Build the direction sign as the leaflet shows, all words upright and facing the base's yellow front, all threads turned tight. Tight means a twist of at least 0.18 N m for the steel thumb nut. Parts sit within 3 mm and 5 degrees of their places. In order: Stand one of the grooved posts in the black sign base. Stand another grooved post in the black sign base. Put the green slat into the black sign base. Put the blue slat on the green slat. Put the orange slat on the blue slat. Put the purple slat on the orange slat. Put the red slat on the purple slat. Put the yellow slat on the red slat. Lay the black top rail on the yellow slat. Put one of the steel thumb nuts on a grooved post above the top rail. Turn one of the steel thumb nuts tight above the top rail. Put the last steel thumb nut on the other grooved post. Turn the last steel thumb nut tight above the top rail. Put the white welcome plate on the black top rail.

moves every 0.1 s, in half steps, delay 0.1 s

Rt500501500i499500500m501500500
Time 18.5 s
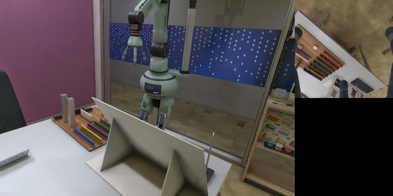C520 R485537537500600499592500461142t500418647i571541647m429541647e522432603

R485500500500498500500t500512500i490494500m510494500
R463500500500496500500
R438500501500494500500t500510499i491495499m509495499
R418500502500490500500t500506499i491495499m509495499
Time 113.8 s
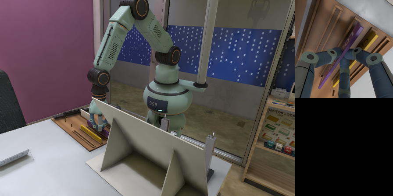C520 R453602439500600500434499425001t500488646i506505645m495504645e488466474

R499408498
R500400500502498499500
R500398500
R499396498
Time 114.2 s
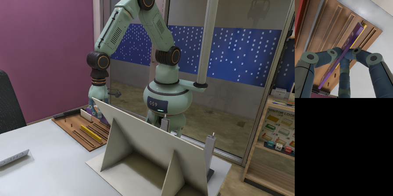C520 R453582439499600500434500424001t500488646i506504645m495504645e496455483

R505398496
R521404488500498500500
R542416480
R564440470
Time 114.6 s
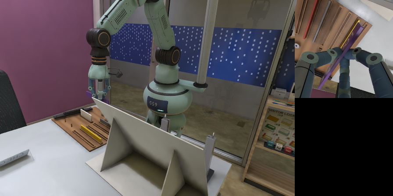C520 R456560437499600499435499424001t500488646i506504645m495504645e505446490

R582466460
R592486458m519487484
R593496455499498498500
R593500455
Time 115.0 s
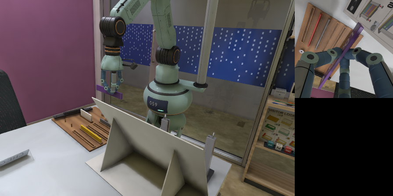C520 R474553429499600500435499424001t500488646i506504645m495504645e513443490

R594500457
R596500457
R596500457
R593502455500498500500
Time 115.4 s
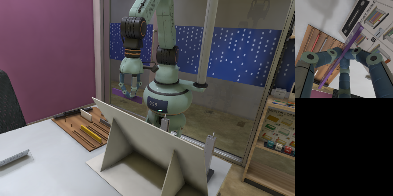C520 R495553419499600500436500423001t500488646i506504645m495504645e519443487

R593502455
R594500457
R592500458
R593500455499498498500
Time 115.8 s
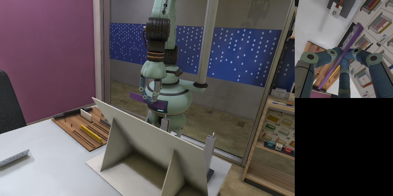C520 R516553409499600500436499423001t500488646i506504645m495504645e526445481

R593500455
R594502457
R594504457
R590510458
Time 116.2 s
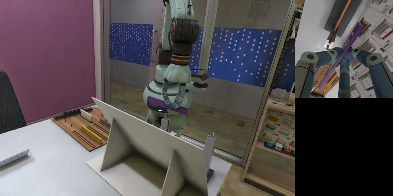C520 R536554400499600501437500422001t500488646i506504645m495504645e533449474

R580518461498498499500
R551532475
R523538492m519487485
R504526499
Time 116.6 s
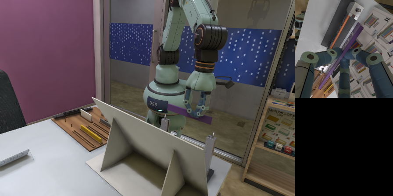C520 R550559393499600500438500422001t500488646i506504645m495504645e539455467

hold
hold
hold
R498514501503500497500
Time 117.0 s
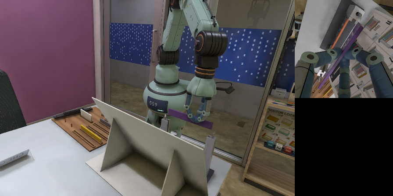C520 R550561393500600500438500422001t500488646i506504645m495504645e539455467

R499526502505500495500
R499530502506500492500
R499526502505500495500t500520488
R498516501503500497500
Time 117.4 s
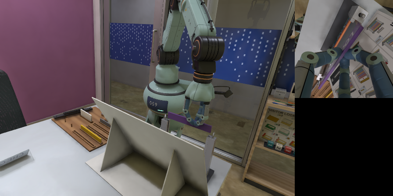C520 R550566393504600503438505422001t500488646i506504645m495504645e538458464

hold
R500500500
hold
Rm518487486
R500502500
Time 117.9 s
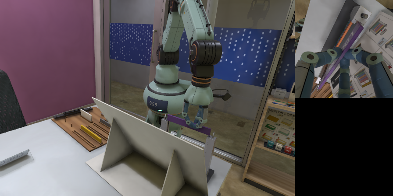C520 R550568393505600504438506422001t500488646i506504645m495504645e537459463

R500502500498500501500
R501504502
R501506502
R499508502
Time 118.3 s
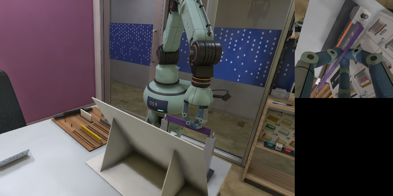C520 R550569393505600503438505422001t500488646i506505645m495504645e538459463

R498508501
R498508501
R500508500
R500510500
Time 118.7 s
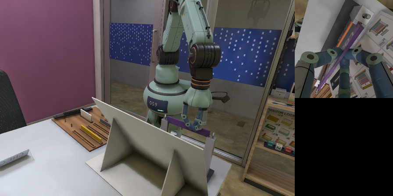C520 R550570393504600503438505422001t500488646i506505645m495504645e538459463

R498510501
R498506501
hold
hold
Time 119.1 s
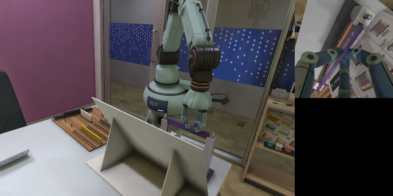C520 R550572393504600503438505422001t500488646i506505645m495504645e538460462

R501518502497498503500
R501536502495498505500
R501548502495498505500t500519489m520487483
R499552502497500505500
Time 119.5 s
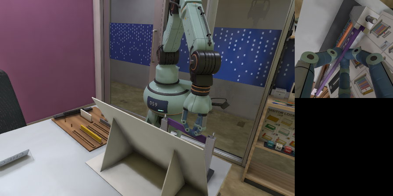C520 R550578393501600501438502421001t500488646i506505645m496504645e539462460

R499550502499500502500
R498548501
R498538501
R500524500m520487484
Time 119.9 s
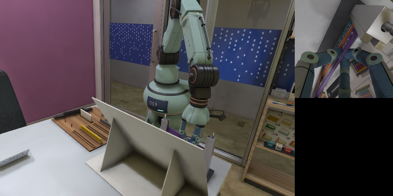C520 R550588393500600500438501421001t500488646i506504644m496504645e539467456

R500514500
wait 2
R501504502
R501500502t500514493i485491490m515490489
Rt500505498i495497497m506496497
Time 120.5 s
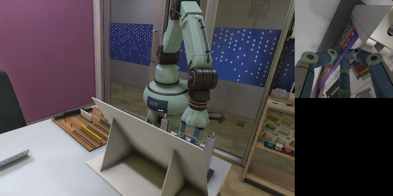C520 R550589394501600500438500421001t500488646i506505644m496505645e539467456

Rt500499500i501500500m499500500
Rt500497500i503501500m498501500
Rt500495499i504502499m496502499
Rt500489499i509505500m488506500
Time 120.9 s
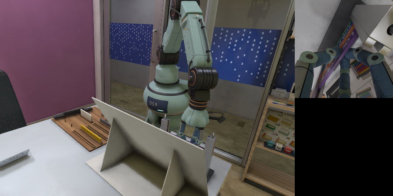C520 R550589394500600500438500421007t500485646i508506645m494506646e539467456

R500500500t500491500i510505502m486506501
Rt500496501m490504501
R500496500
R500478500i502501500
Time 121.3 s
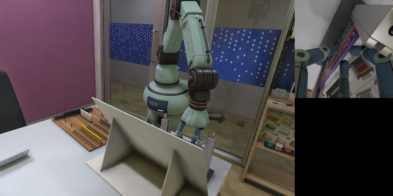C520 R550589394500600500438500421028t500476646i518511646m481511646e539467456

R500456500i502500500
R500434500
R499420498
R499412498
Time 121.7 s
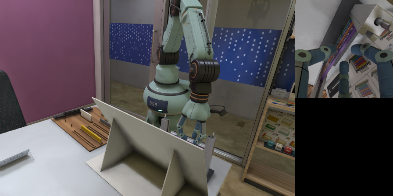C520 R550578394500600500438500421030t500477647i520511646m481512646e539460462

R499418498
R500438500
R497458503t500499500i501501501m499500501
R481478514
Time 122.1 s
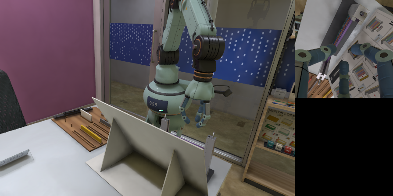C520 R550562394500600500439500421030t500477647i520511646m481512646e538454468

R461492530i501501500m499500500
R439500550
R425500565500502500500
R419500568
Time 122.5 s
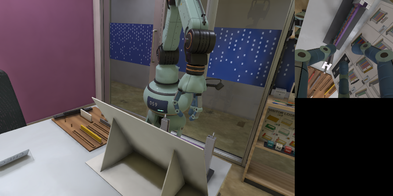C520 R540560402501600500438500421032t500476647i521512647m480512646e532448475

R417500569
R416500569502502501500
R416500571
R416504571
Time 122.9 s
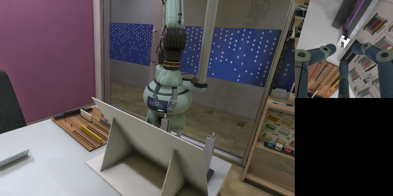C520 R522560417501600500437500422032t500476647i521512647m479512646e526442486

R416510569500502500500
R417518569
R419524568
R423534565502502501500
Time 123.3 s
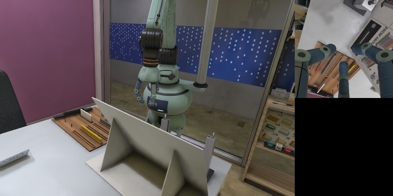C520 R504563432501600499437500423032t500476647i521512647m479512646e520440492

R424544563
R427556560
R435564556501502502500
R439574550
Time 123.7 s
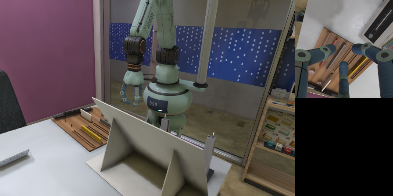C520 R488574446501600500436501423032t500476647i521512647m479512646e512443491

R446580546
R450580543
R453576540501502502500
R463560531
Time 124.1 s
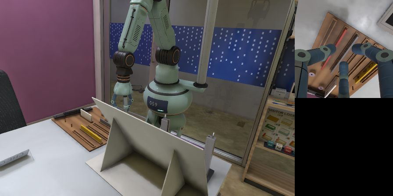C520 R476591456501600500435501424032t500476647i521512647m479512646e499452484

R476540519
R488520510
hold
hold
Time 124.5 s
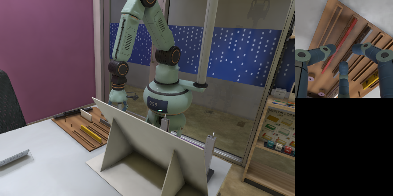C520 R471598460500600500435500424032t500476647i521512647m479512646e495455482

hold
R502518501t500503499i497498499m503499499
R504534501t500509497i489494496m510494496
R504538499t500504499i496498499m504498499
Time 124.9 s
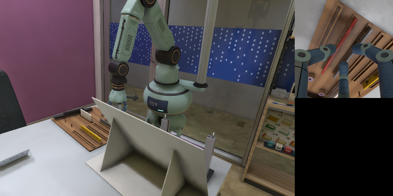C520 R472601460500600500435500424029t500478646i520511646m481511646e493458480

R502532499t500508497i490494496m510494496
R500528500t500496501i504502502m496502502
R500526500t500495502
R500516500
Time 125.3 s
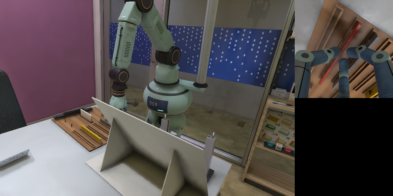C520 R472608460500600500434500424018t500482645i514508645m486508644e490463477

hold
hold
R501500502t500505500i497498500m503498500
hold
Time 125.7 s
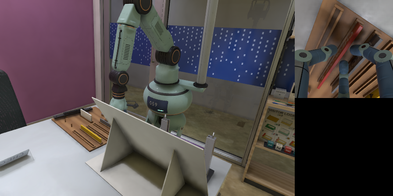C520 R472609460500600500435500424026t500478647i518510646m482510646e490463476

Rt500505500i496498500
Rt500505500i496498500m503498500
Rt500505500i496498500m503498500
Rt500505500i496498500m503498500
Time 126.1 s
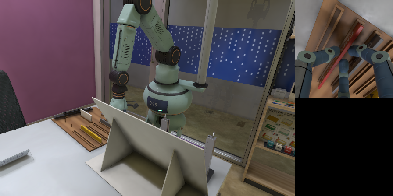C520 R472609460500600500435500424015t500486647i514508646m486508646e490463476

Rt500505500i496498500m504498500
Rt500499500i496497500m500501500
Rt500499499i495497500
Ri495496499
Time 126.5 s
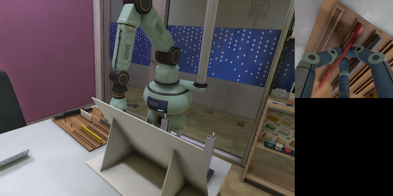C520 R472609460500600500435500424011t500487647i510507647m488508646e490463476

Ri495496499
Rt500505498i495496497m504497498
Rt500512494i487491491m513492493
Rt500519490i480487484m520488487
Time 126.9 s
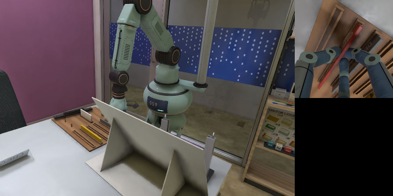C520 R472609460500600500434500424007t500487647i506505647m489507645e490463476

Rt500519489i479486482m519489487
Ri480486483
hold
Ri481486484
hold
R499498498
R499486498
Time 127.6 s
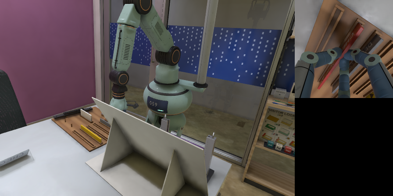C520 R472609460500600500435500424002t500488646i504505645m493505644e490463476

R500470500
R500454500
R500442500
R500422500
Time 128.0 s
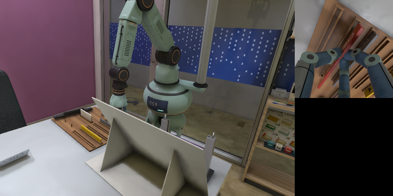C520 R472602460500600500435500424002t500488646i504505645m493505644e494456481

R500404500
R500396500
R500394500
R501394498500498500500
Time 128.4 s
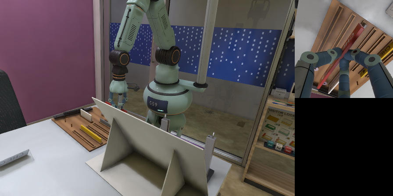C520 R472581460500600500435500424001t500488646i504505645m493505644e506443494

R508394492
R525406477
R545420460
R563450445502498499500
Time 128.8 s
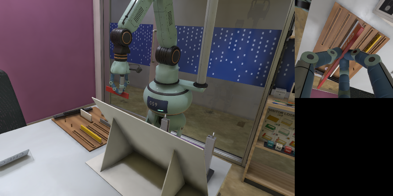C520 R476559457499600499435499424001t500488646i504505645m493505644e518436505

R575474433
R579490428
R582500429
R584502429499498498500
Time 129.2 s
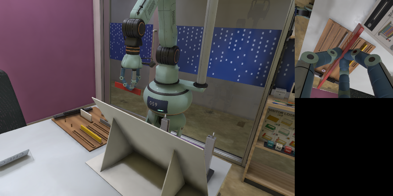C520 R492553443499600501436500423001t500488646i504505645m493505644e522436502

R584502429
R582502429
R584504429
R584504429498498499500
